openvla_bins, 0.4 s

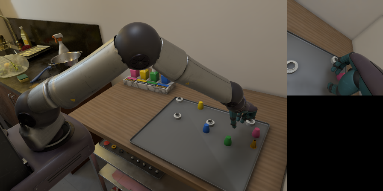R 371 106 798, 15 82 56, 75 -46 47, 28, tips 15 25 124, 23 69 125, 6 69 125, -10 40 66, -21 39 59. Base. Camera 627, -11 -84 -53

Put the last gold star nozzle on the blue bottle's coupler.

152 153 99 129 129 128 76 128 128 128 128 128 128 128 128 128 128 128 128 128 128 128 128 128 128
